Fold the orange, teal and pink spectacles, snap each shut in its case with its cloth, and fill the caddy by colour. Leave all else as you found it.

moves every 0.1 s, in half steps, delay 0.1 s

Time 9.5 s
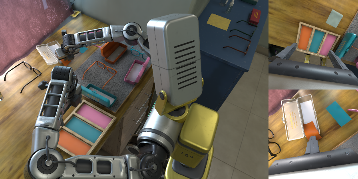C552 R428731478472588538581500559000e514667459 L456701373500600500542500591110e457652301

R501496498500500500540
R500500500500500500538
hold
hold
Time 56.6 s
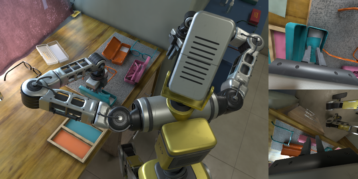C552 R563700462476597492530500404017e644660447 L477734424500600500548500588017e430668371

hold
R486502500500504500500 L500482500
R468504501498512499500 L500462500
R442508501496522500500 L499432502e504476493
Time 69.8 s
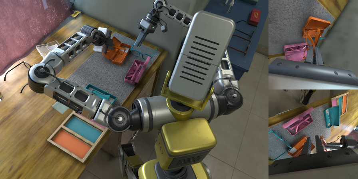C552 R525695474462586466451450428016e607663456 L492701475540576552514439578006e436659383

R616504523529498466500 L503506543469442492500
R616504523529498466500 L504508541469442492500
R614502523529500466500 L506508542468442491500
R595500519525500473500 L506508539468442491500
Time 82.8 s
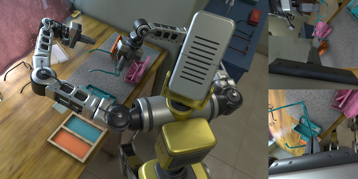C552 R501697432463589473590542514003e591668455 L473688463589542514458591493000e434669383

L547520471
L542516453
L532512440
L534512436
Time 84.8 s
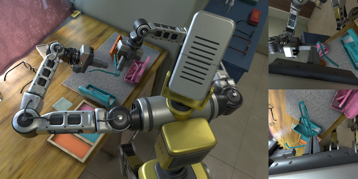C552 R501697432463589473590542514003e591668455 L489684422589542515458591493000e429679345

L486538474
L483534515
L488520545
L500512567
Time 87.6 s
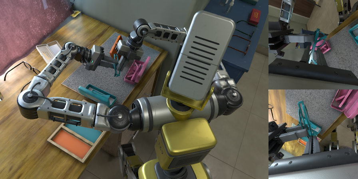C552 R501697432463589473590542514003e591668455 L498698441590542514458591493006e429674363

hold
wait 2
R500500500500500500513
hold
hold
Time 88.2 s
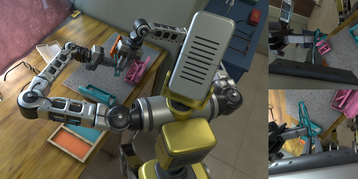C552 R502698432463589473590542514016e591668455 L497698441590542514458591493006e429674363

hold
R502494501
R507484504
R520472510502500497500 L498500499499498502500
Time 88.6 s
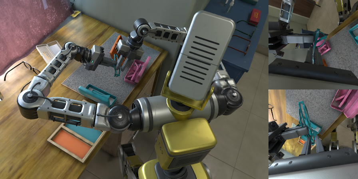C552 R502696432463589473590542514016e591668455 L498698441590542514458591493006e429674363

R539466518505500492500 L495504497495492508500
R561474520514500483500 L488508492485484519500
R585494519522500469500 L483510486478474531500
R597508520527500462500 L477512480473468538500
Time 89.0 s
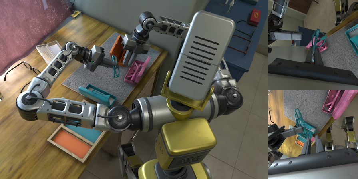C552 R512691436471594480593532517016e595663455 L496699439584552518451585483006e429673361

R598512518528500461500e530458491 L475514479471464541500
R580512516523500467500e523464491 L474514478469462544500
R556508510515500476500 L473512475467462543500
R532504506509500487500 L471512474467462543500
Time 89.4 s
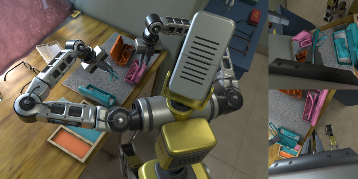C552 R530693439496600498598505520016e601655453 L491702435558578523437561452006e429670357

L471514474467462543500e509456520
L471514474469462544500
L471516472469462544500
L472526473472464539500
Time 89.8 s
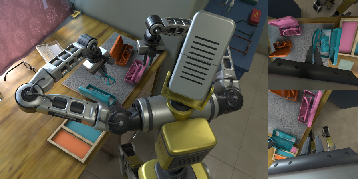C552 R533694440500600500598500520016e602653453 L484705428519597512442521421006e431660363

L477536476476468534500
L486552481482478524500
L494574491490490512500
L498576496
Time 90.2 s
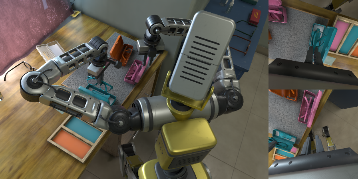C552 R533694440500600500598500520016e602653453 L480714424500600501454501411006e433656369

L500556500
L500532500
Le502498501
L500502500
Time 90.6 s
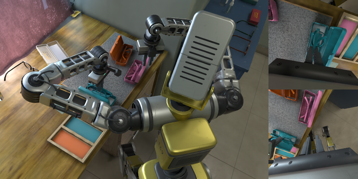C552 R533694440500600500598500520016e602653453 L480725424500600500454500411006e432660371

hold
hold
L502510497
L503522495e494516501
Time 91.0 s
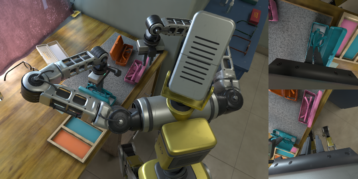C552 R533694440500600500598500520016e602653453 L480725424500600500454500411006e433659371

L502536494e494526506
L500542496e496524507
L501536498
L500524500500500500510
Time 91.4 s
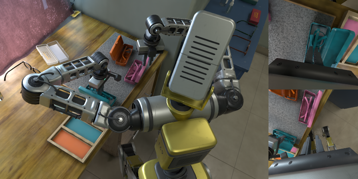C552 R533694440500600500598500520016e602653453 L480733423500600500454500411006e432664372

L500512500500500500507
hold
hold
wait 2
L500482500
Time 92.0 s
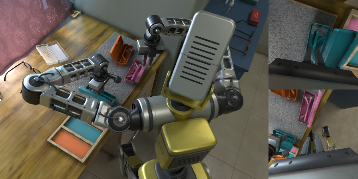C552 R533694440500600500598500520016e602653453 L481735423500600500454500411013e432664373

L500462500
L500432500
L498410499
L495406492
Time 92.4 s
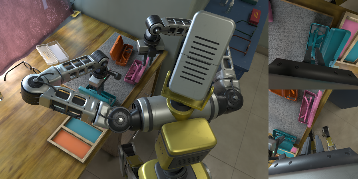C552 R533694440500600500598500520016e602653453 L480724423500600500454500411013e432661370

L491420480500502500487
L477452454
L462482430
L461506425
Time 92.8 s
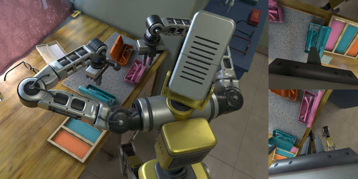C552 R533694440500600500598500520016e602653453 L478710418500600500454500411000e431661364

L467522436
L481544464
L495556490
L509538515
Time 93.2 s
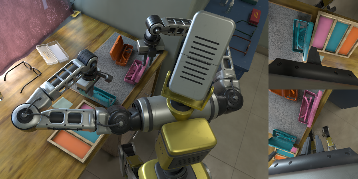C552 R533694440500600500598500520016e602653453 L471715406500600501454501411000e429674349

L518512535e502462544
L523500548e505446558
L527502551
L527514551
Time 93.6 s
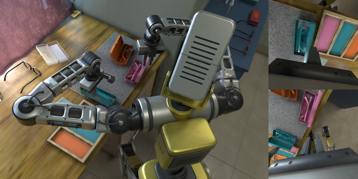C552 R533694440500600500598500520016e602653453 L474719412500600500454500411000e429668356

L526526548
L520536539
L515540529
L508536517
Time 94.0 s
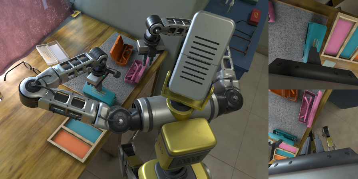C552 R533694440500600500598500520016e602653453 L480724422500600500454500411000e431662369

L505526508
L502514501
L502512501
hold
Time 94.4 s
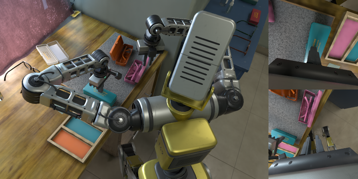C552 R533693440500600500598500520016e602653453 L481729424500600500454500411000e432662372

hold
R504508512498508499484 L500500500
R509520523498518499500 L500484500
R518536542500536500500 L500454500
R524546556502550501500 L501428498e506470487
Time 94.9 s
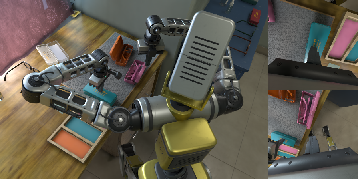C552 R534696443500600500599500511000e605656454 L481727424500600500454500411000e432662372

R528554563500556500500 L500420500e508468488
R528554561500554500500 L500422500
R522542547500542500500 L500440500
R514524530500528500500 L500462500
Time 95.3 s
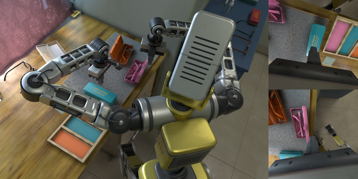C552 R539706455500600500597500475000e611660456 L481712424500600500454500411000e433657370

R506512513501514498500 L500484500
hold
L500500500
hold
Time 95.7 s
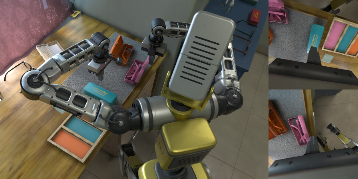C552 R541710459501600500593499463000e612661456 L481707424500600500454500411000e434655370

R500502500
R499516502
R499532502
R496546502
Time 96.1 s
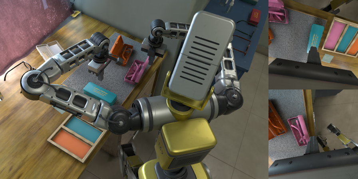C552 R541712459500600500593500463000e612662456 L481707424500600500454500411000e434655370

R491550503
R475532510
R459508516
R449498520
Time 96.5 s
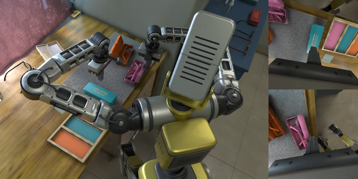C552 R537720460501600500593499463000e610666457 L481707424500600500454500411000e434655370

R446502520
R448514521
R454528520
R463536517
